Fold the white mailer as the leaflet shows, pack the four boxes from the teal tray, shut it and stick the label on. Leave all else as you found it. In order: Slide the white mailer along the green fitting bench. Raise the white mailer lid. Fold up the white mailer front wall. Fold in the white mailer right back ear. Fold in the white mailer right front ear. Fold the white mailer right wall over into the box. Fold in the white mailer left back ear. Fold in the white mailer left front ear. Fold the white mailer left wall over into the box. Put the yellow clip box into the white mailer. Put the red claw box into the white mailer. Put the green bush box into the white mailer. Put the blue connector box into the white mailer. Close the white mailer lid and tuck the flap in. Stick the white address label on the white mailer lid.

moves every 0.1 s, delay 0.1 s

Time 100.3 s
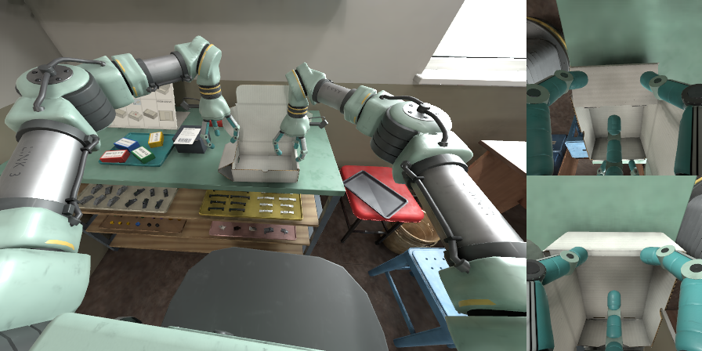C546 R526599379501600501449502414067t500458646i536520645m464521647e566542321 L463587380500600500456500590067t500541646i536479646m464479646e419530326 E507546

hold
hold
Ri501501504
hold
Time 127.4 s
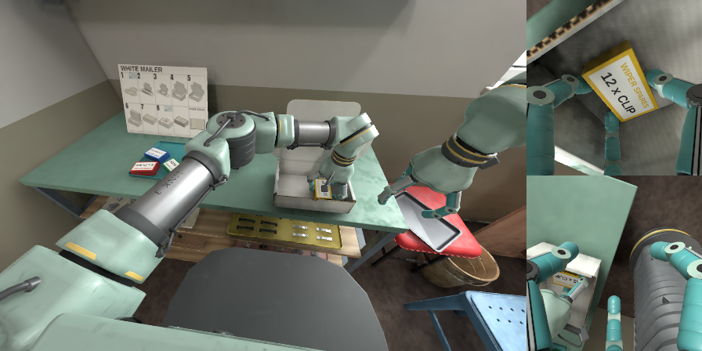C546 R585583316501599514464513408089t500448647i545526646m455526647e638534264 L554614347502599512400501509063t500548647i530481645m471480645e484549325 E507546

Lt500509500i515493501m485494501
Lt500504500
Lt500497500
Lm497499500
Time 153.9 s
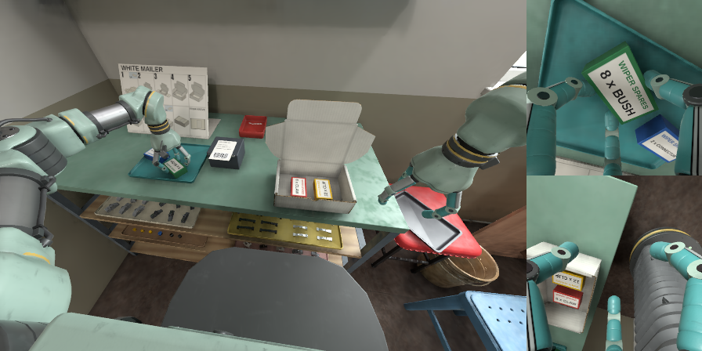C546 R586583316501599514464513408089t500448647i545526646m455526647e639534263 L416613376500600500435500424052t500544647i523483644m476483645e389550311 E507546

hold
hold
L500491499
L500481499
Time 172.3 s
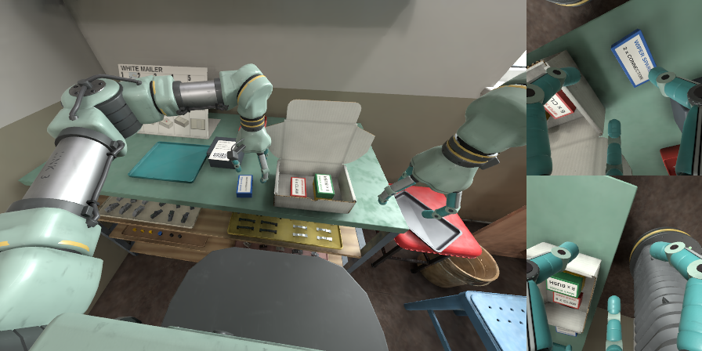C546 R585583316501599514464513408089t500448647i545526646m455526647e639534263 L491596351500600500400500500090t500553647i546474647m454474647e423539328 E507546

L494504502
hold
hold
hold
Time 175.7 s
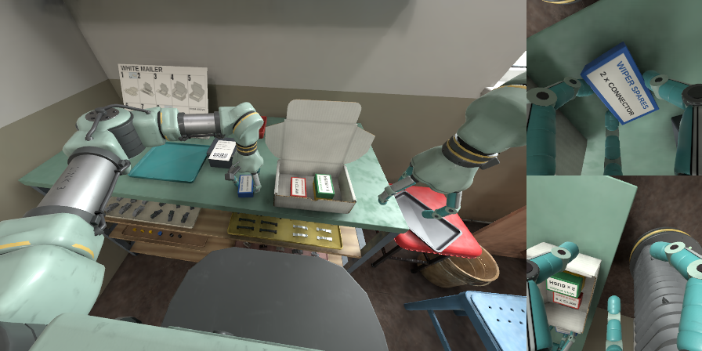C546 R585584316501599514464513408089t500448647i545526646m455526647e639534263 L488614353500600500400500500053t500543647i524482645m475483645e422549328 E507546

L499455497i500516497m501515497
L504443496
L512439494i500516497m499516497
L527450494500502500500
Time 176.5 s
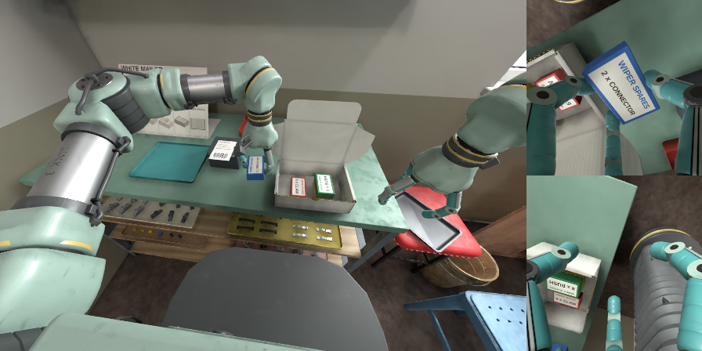C546 R585583316501599514464513408089t500448647i545526646m455526647e639534263 L503590351500600500400500503054t500545647i525483645m475484645e438533330 E507546

L568498494500505499500
L564503494500504499500
L559511494500504499500
L545514495
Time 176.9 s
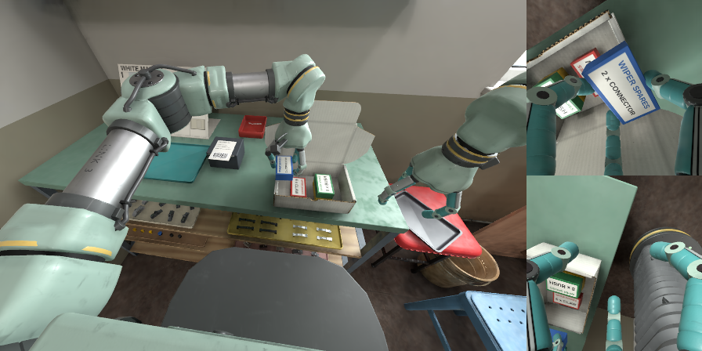C546 R585584316501599514464513408089t500448647i545526646m455526647e638534263 L525590350500600500400500508054t500545647i525483645m475484645e459534330 E507546

L527510497501502500500
hold
L503500499
hold
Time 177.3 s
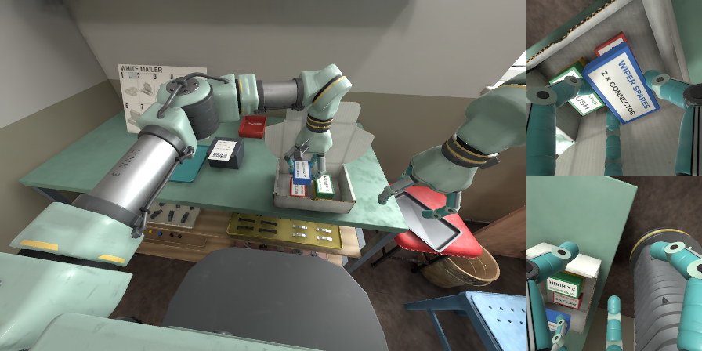C546 R585584316501599514464513408089t500448647i545526646m455526647e638534263 L534594349499600500401499510054t500545647i525483645m475484645e466536329 E507546

hold
L498518498500502499500
L497535497500503499500
L496540497
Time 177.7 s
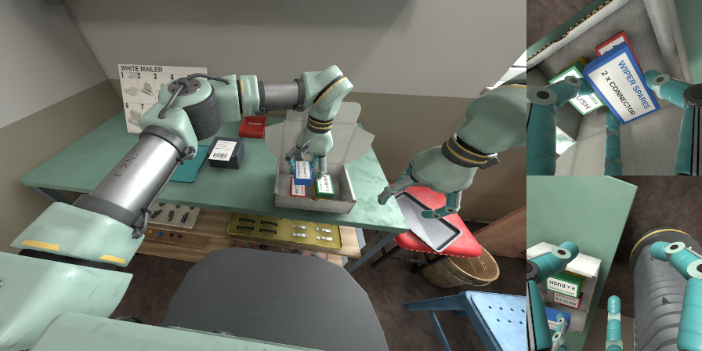C546 R585583316501599514464514408089t500448647i545526646m455526647e638534264 L534596349500600500401500511054t500545647i525483645m475484645e466539330 E507546

L497531498t500482496i498508499m502507499
L498517499t500494499i500504500m500504500
Lt500501500i501500500m499500500
Lt500502500i502500500m498500500
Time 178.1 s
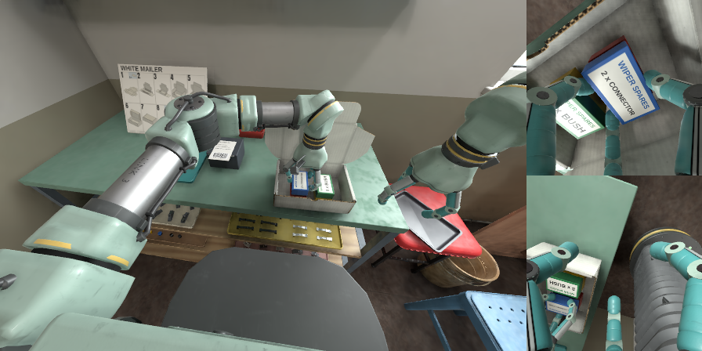C546 R585584316501599514464513408089t500448647i545526646m455526647e638534263 L534607349500600500401500513055t500545647i525482645m475483645e465544330 E507546

Lt500503500i503499500m496499500
L499499499t500503500i505498500m495498500
Lt500511500i519492501m481491501
Li517493501m483492501
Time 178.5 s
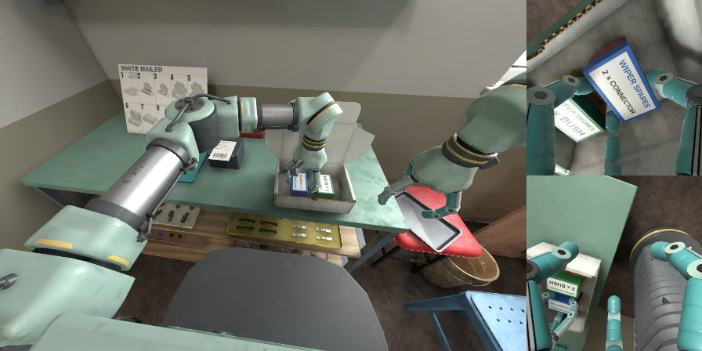C546 R585583316501599514464513408089t500448647i545526646m455526647e638534263 L534607349500600500401500513063t500550647i529481645m471481645e465545330 E507546

Lt500504500
Lt500497499
Lt500494499
hold
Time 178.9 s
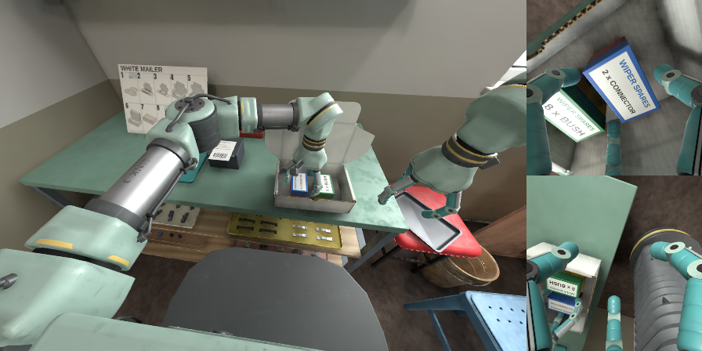C546 R585584316501599514464513408089t500448647i545526646m455526647e638534263 L534607349500600500401500513089t500555647i544474646m456474646e465545330 E507546

Lt500498500
hold
hold
R512490509501503507500 L499475499
R524482519501506514500 L497453499500503500500e502473497
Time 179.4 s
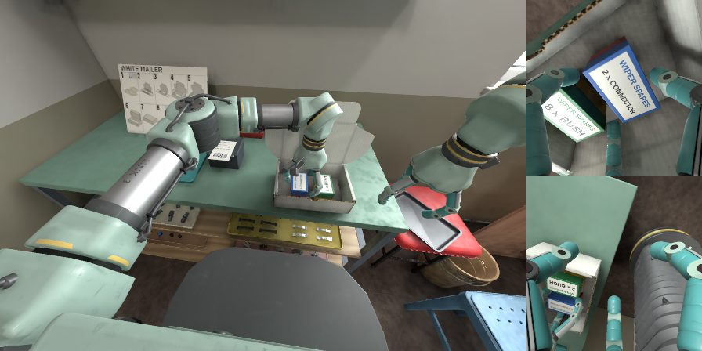C546 R586583316500599514464513408089t500448647i545526646m455526647e638534263 L534606349500600500401500513087t500552646i544474646m456474646e465544330 E507546

R535475526502508519500 L489442495500516500500
R539473528501508521500 L479450491500533500500t500501500i501500500m499500500
R539472530501509522500 L469464487500549501500
R537473529501508521500 L464477486500556501500
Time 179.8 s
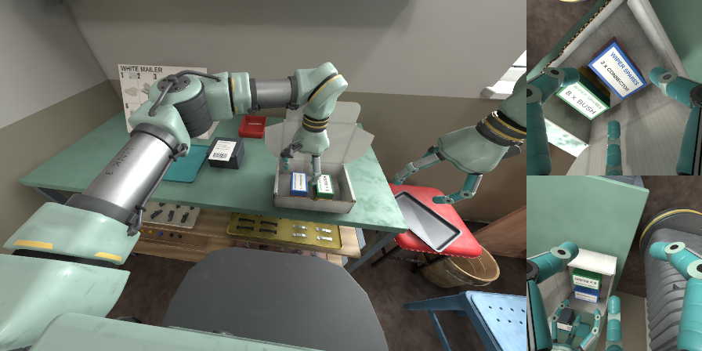C546 R597575326479597515454504412089t500448647i545526646m455526647e641537257 L528590347500600501409500541088t500552646i545474646m455474646e459532330 E507546

R526480521501506515500 L472487489500544501500
L483494493
hold
hold
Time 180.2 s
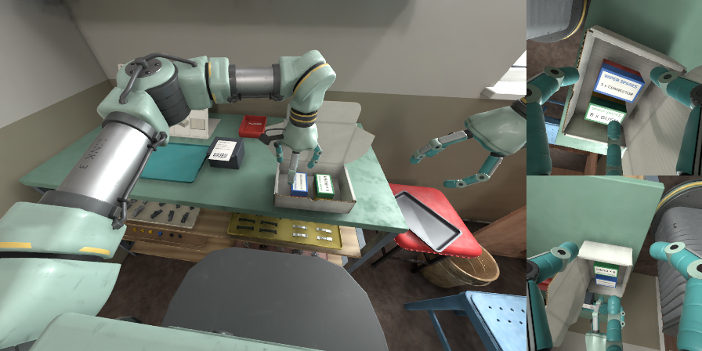C546 R603570331467593517449498414089t500448647i545526646m455526647e641537256 L522587344500600501430499572088t500553646i545474646m455474646e453528329 E507546

hold
R499498499
R495493509499500503500 L497498500499504494500
R488485527499500510500 L492497502499512485500
R481477544498499516500 L488497504499519477500i501499500
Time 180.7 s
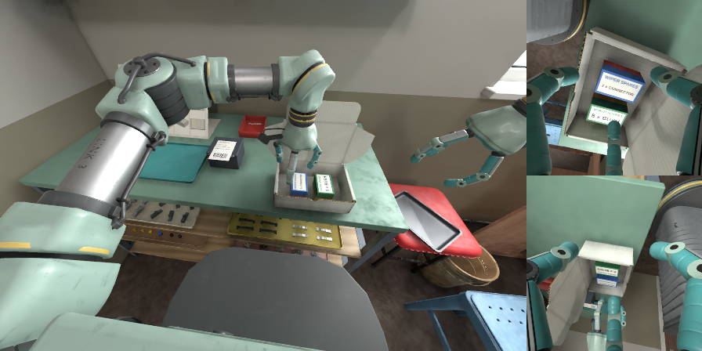C546 R603570333466592517449497414089t500448647i545526646m455526647e640536259 L522587344502600500432502574088t500553646i545474646m455474646e449530330 E507546

R476473554498499520500 L484498505501523472500
R475471557498499521500 L485507504502522473500
R476470557498500522500 L488521503503518477500
R474473555499500520500 L493529501502512484500
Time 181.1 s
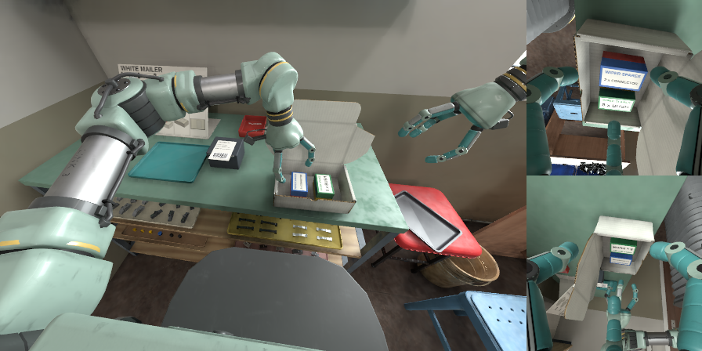C546 R596561349446583513452483414089t500448647i545526646m455526647e631533277 L519587345530595497455517588089t500553646i545474646m455474646e431542330 E507546

R469478555499500518500 L496528500501507491500
R461489551500500513500 L498522499
R452501544500500508500 L498518499
R446513534 L498514499
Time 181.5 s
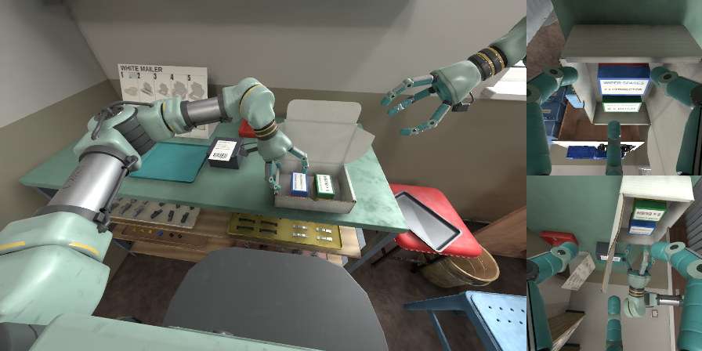C546 R585555367431572512457473414089t500448647i545526646m455526647e617532294 L518596346540591495464520591089t500553646i546473646m455474646e427551329 E507546

R442523523
R449522514502496501500
R463514508505488501500 Li501501501
R478505504509481502500
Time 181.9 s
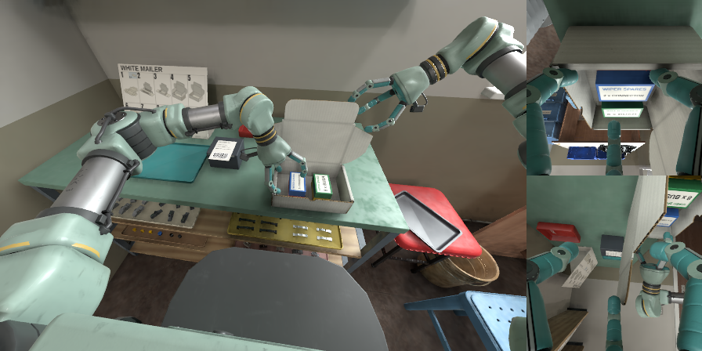C546 R568562375430570510459472413089t500448647i545526646m455526647e610537301 L518599346540591495464520591088t500552646i545473646m455474646e426552329 E507546

R486499501513477502500 Li502501501
R490496497518477500500 Lt500501500
R491494491524479498500 Lt500502501i502502500
R491495487527480495500m500502500 Lt500501501
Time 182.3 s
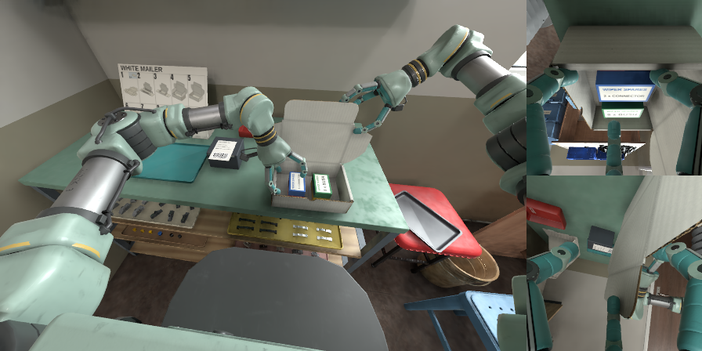C546 R563562376427568503482486403090t500448647i546529646m454525647e606536304 L518599346540592495464520591089t500553646i545473647m455474646e427552329 E507546

R492498484527479491500 Li503502500
R492502486522480486500i500495501m501504500 Lt500499500
R492505489517482481500i500494501 Li504501500
R492508492512485477500i502490501
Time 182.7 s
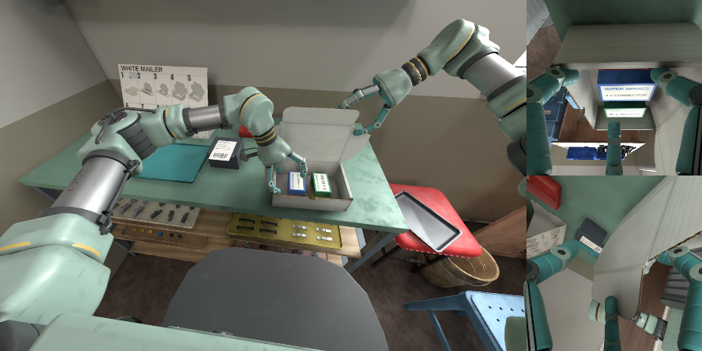C546 R561561372433574507504513401091t500448647i543534646m452521646e611535300 L518599346540592495464520591089t500553647i544474647m455474646e426552330 E507546

R493510494508488474500i504488500m502506500
R495511495505491472500i505487500m502508501
R497511497502494471500i506487500m502511501 Li505501499
R500509499499497471500i507486500m502513502
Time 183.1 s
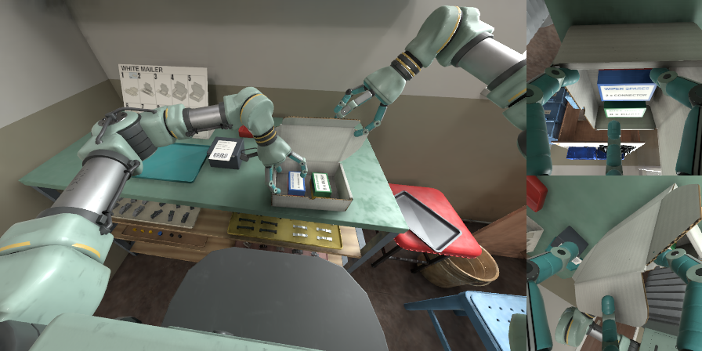C546 R560563369453588506520517404088t500448647i541532647m451518645e607528301 L518599346540591495464520591088t500553647i544474647m455474646e427552330 E507546

R502507501498499470500i506490500m503513502
R505502502498499471500i507489499m505513501 Li506501500
R508498502499497472500i506490499m506512501 L499499499i506501500
R509495503500491477500m508510500
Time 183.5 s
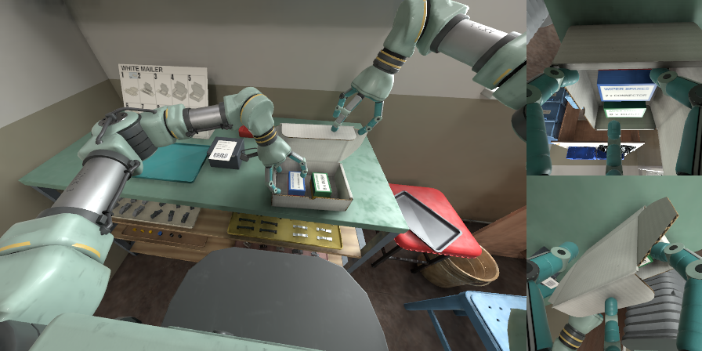C546 R561565369481598503526507404092t500448647i547523647m451529647e598520304 L518599346540591495464521591089t500553647i545473646m455474646e427552330 E507546

R509494505501483484500i503495499m507506500 Li506501500
R508496506501477494500i498505500m508503500
R507498505502475505500i496508501m508500500
R506501504503475513500m508498500 Li507501500
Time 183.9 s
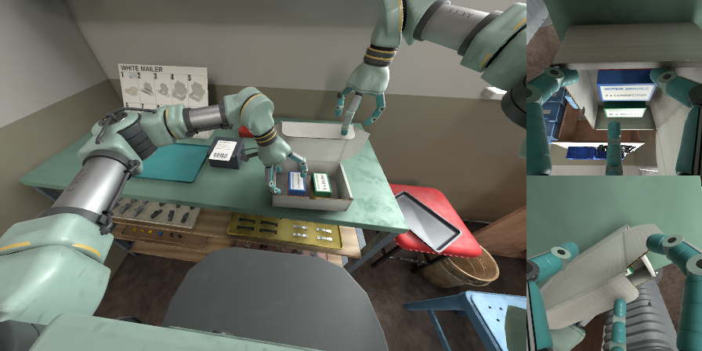C546 R564564371496600501544503410093t500448647i549520646m454537646e593516305 L518599346540591495464521591089t500553647i545473646m455474646e427552330 E507546

R507502504504475517500i498504500m507496500
R506503503504480516500m506495500
R504502501503487510500m505495500
Rm505495500
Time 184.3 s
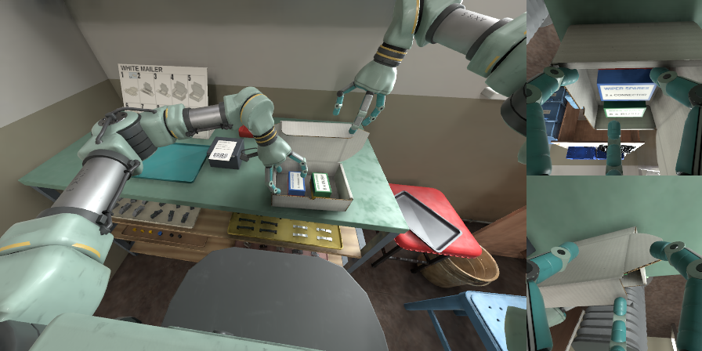C546 R565564372478598500564515424090t500448647i546526646m457533646e597520305 L518599346540591495464520591089t500553647i545474647m455474646e427552330 E507546

Rm504496500
Rm503496500
Rm502496501 Li507501500
Rm501495501 L498496499
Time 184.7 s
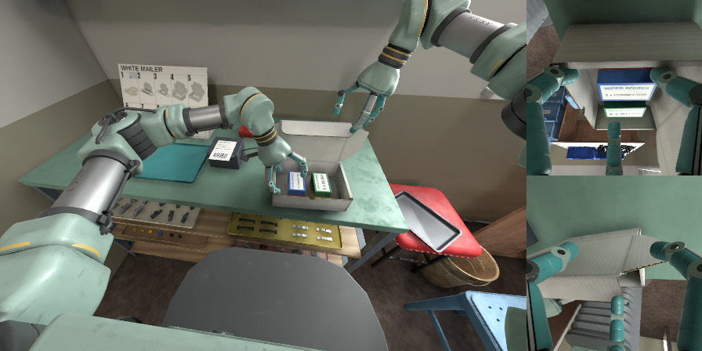C546 R566564372476597500566517427088t500447647i546526646m458529646e597520305 L518599346540591495464520591089t500553647i546474647m455474646e427552330 E507546

Rm500495501 L497478497501499500500
Rm500495501 L494457495502500500500
Rm499496500 L489440494506508502500i501499500
L485433494512518504500i496499500
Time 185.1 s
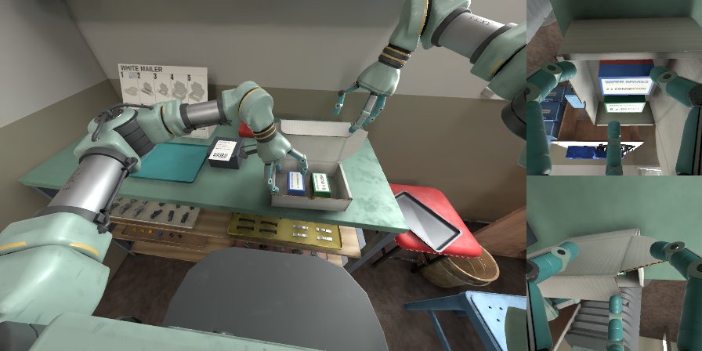C546 R566564372476597500566517427088t500447647i546526646m457526647e597520304 L517592345540592496464519591092t500553647i552475647m455474646e426545329 E507546

Rm499497500 L482432495517530508500i495499500
L482433499520539510500i495499500
Rm499498501 L490439513519546510500i497500500
Rm499499501 L499447529516548509500
